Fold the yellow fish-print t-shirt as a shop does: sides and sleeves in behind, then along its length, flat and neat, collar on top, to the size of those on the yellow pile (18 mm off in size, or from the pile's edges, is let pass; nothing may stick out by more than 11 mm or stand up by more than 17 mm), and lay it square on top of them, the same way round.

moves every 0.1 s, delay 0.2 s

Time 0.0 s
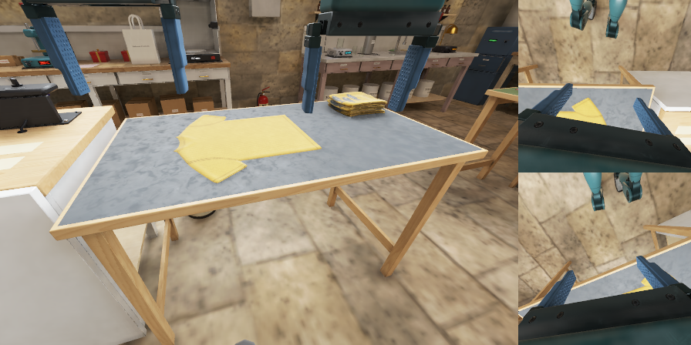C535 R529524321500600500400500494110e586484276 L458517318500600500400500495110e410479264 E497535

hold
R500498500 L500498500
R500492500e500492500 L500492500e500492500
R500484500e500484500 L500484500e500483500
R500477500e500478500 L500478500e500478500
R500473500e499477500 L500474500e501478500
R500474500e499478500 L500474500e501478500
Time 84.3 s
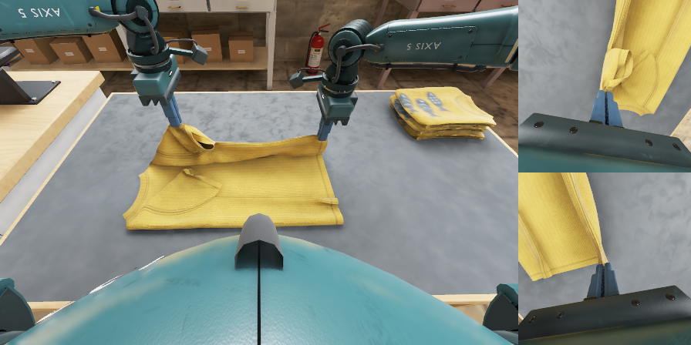C552 R538594352501600500500500600002e591520303 L449579350500600500500500400002e395516298 E500552

R500507507 L500509509
R500505505 L500506506
R500503503 L500503503
hold
hold
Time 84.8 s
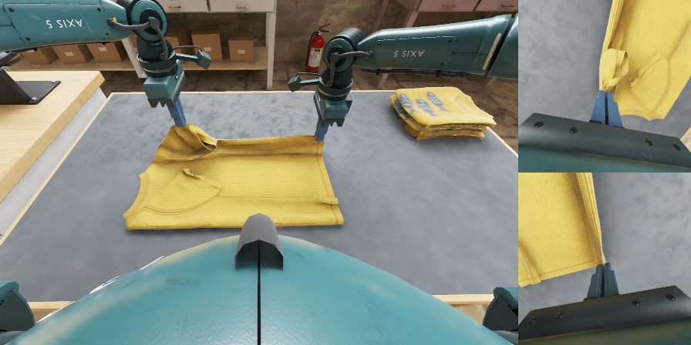C552 R538598356500600500500500600002e589524306 L449584355500600500500500400002e398519301 E500552

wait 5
R500501501 L500502503
R500502502 L500505505
R500504504 L500509508
R500505505 L500511511
R500505506 L500513513
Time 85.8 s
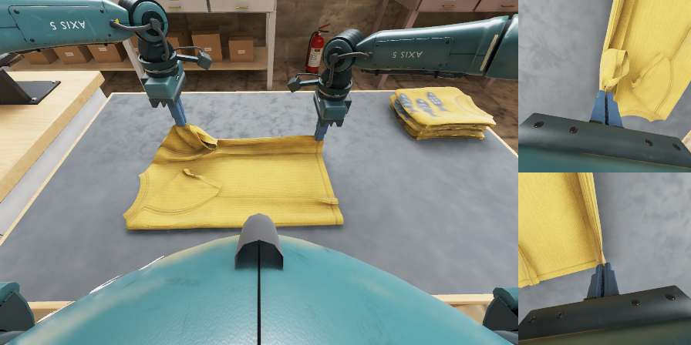C552 R538599357500600500500500600002e588524306 L449585356500600500500500400002e399519302 E500552

R500506507 L500514514e510505507
R500506507 L499514515
R500506507 L500514515
R500507507 L500514515
R499507506 L500514515
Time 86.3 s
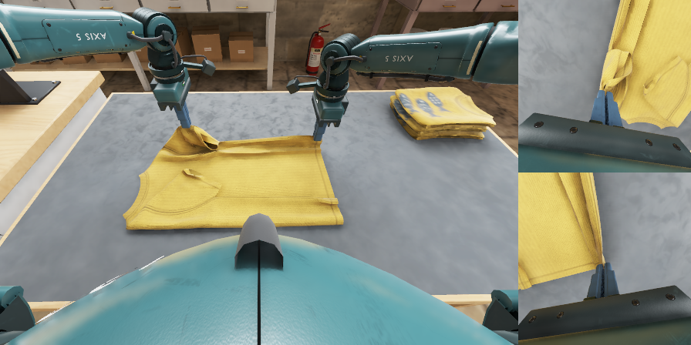C552 R538602360500600500500500600002e586526307 L449591363500600500500500400002e404523305 E500552

R500506506 L500514514
R500506506 L500514514
R500507507 L500514515
R500507506 L500514515
R500507506 L500513514
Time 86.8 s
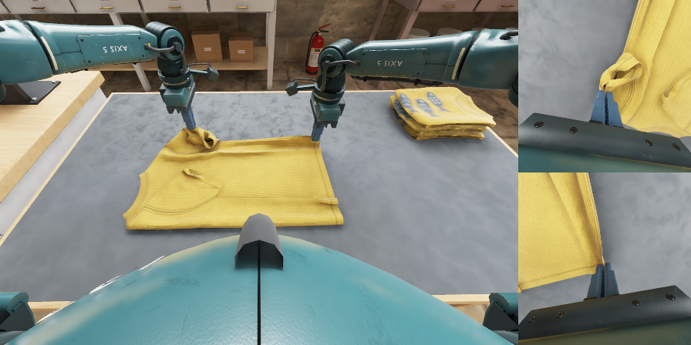C552 R538605363501600500500500600002e584529309 L449599371500600500500500400002e410529309 E500552

R500506505 L500511512
R500504504 L500509509
R500503502 L500506507500500500510
L499505505500500501507
L500504503500500501515
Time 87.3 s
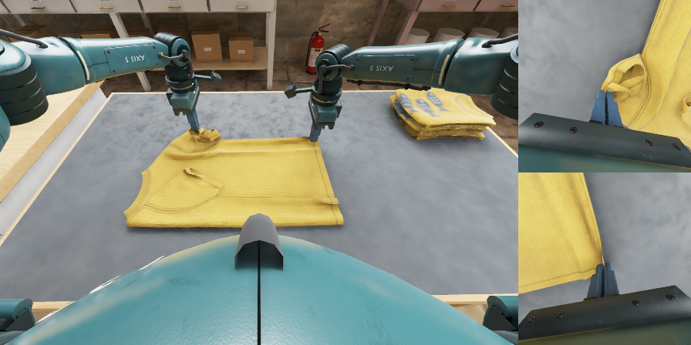C552 R538608366501600500500500600002e581532310 L449605378500600500500500400002e417534312 E500552

L500502503
L500501504500500500515
R500500501 L500501505
L500501506500500500510
L500500505
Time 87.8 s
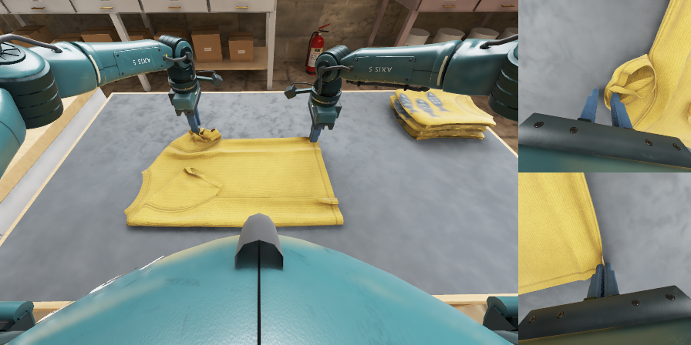C552 R538609366501600500500500600002e581532310 L449607380500600500500500400026e420536313 E500552

L500500505
L500499505
L500498505
L500495505
L500491505
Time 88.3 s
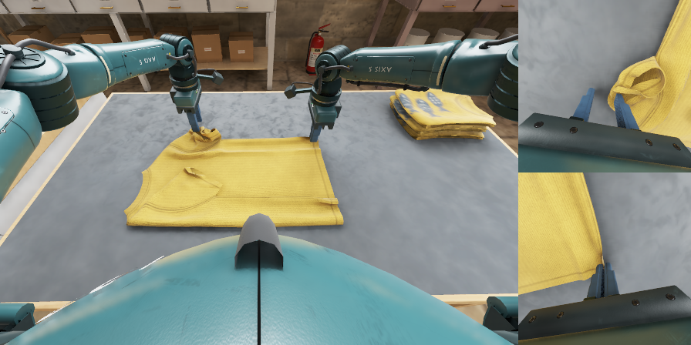C552 R538609367501600500500500600002e581532310 L449607383500600500500500400036e424538314 E500552

L499486505
L498482503
L498481502
L497483501
L498490500
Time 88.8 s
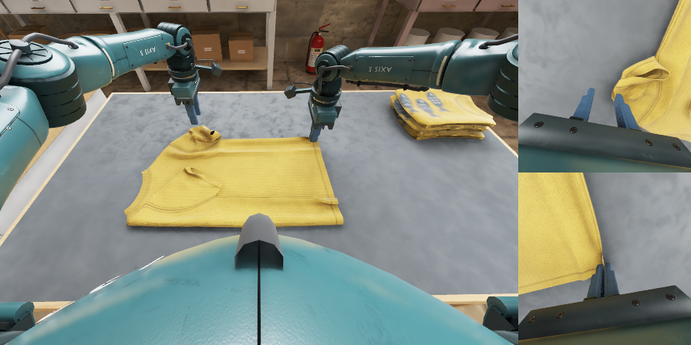C552 R538609367501600500500500600002e581532310 L449601385500600500500500400036e426536314 E500552

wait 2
L500500500
hold
L501500499500502500500
L503500498500505500500
L504499497500508500500
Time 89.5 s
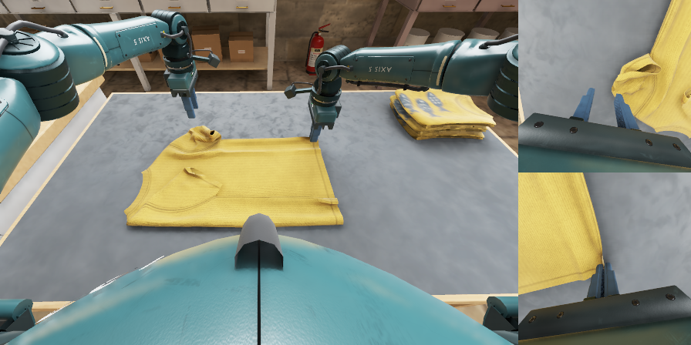C552 R538609367501600500500500600002e581532310 L448597385500600500500500400036e426534314 E500552

L505499496500511499500
L506499494500514499500
L507499493500516500500
L508499493500517500500
L508499493500517500500
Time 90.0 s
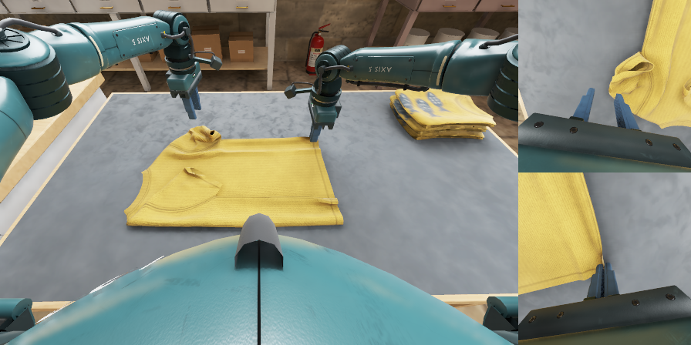C552 R538609367501600500500500600002e581532310 L451596383500600500483500401036e424533314 E500552

L508500492500517500500
L508500492500517500500
L507500493500517500500
L507500493500516500500
L508502492500517500500
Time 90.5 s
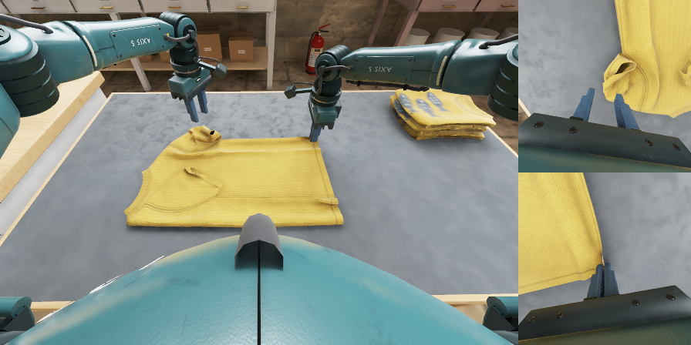C552 R538609367501600500500500600002e581532310 L455596379500600500454500411036e421531313 E500552

L509504492500518499500
L509505493500517499500
L507506494500514500500
L505506495500510500500
L503507497499506500500
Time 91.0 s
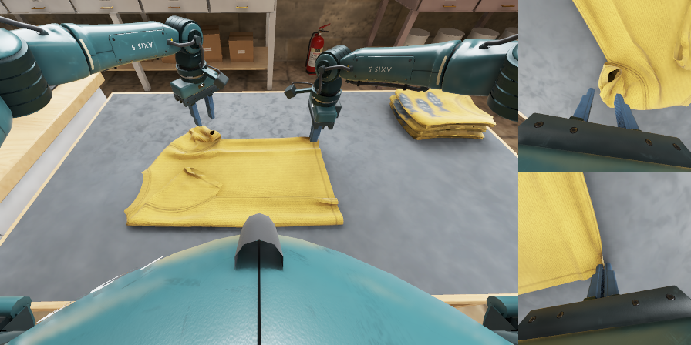C552 R538609367501600500500500600002e581532310 L459597375500600500428501430036e419531312 E500552

L501508498499503500500
L500510499e503500501
L500510500e502500500
L500510501e501504500
L500510500
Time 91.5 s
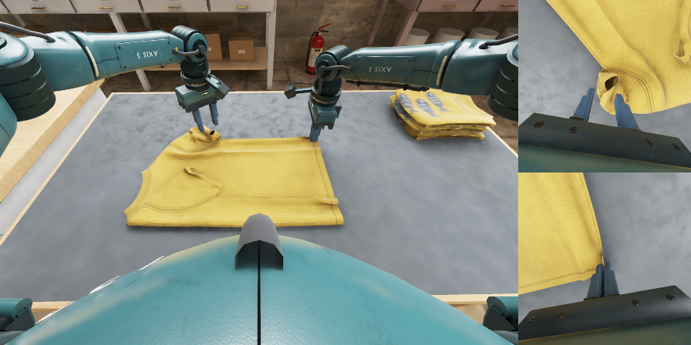C552 R538609367501600500500500600002e581532310 L460601373500600499421500438036e419533313 E500552

L500509500
L501507500
L500506500
L500503500
hold
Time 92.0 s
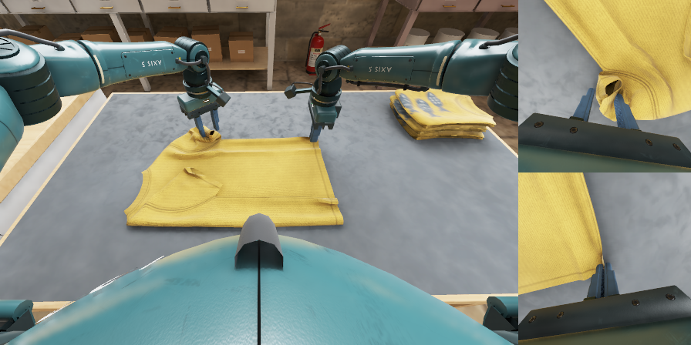C552 R538609367501600500500500600002e581532310 L460606374500600500421500438036e420535313 E500552

L500499500500500500494
hold
L500500500500500500497
L500500500500500500490
hold
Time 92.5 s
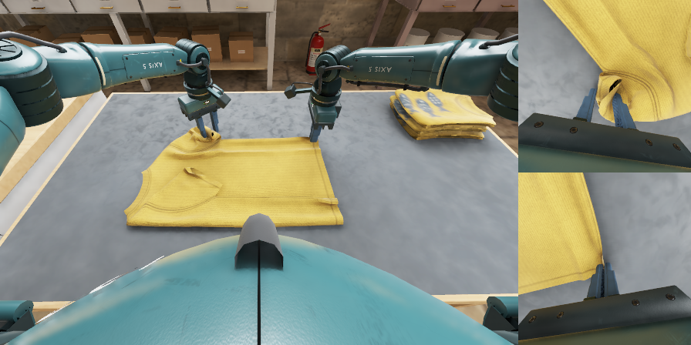C552 R538609367501600500500500600002e581532310 L460607374500600500421500438030e420535313 E500552

L500500500500500500503
L500500500500500500496
L500500500500500500490
L500500500500500500493
L500500500500500500504
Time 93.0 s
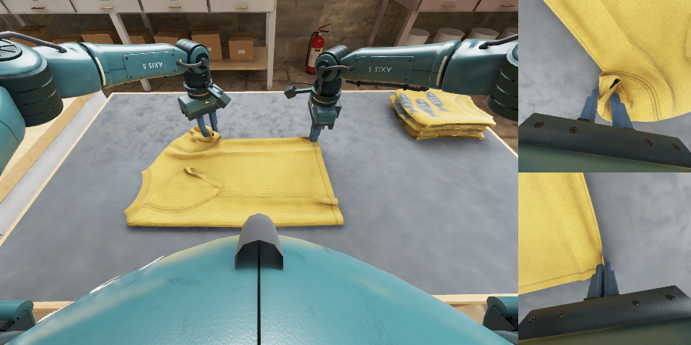C552 R538609367501600500500500600002e581532310 L460607374500600500421500438022e420535313 E500552

L500500500500500500495
L500500500500500500491
hold
L500500500500500500504
hold
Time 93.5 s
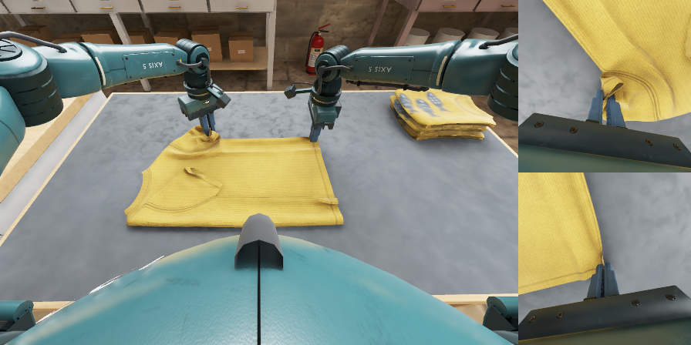C552 R538609367501600500500500600002e581532310 L460607374500600500421500438008e420535313 E500552

hold
L500500500500500500494
L500500500500500500494
hold
L500500500500500500504
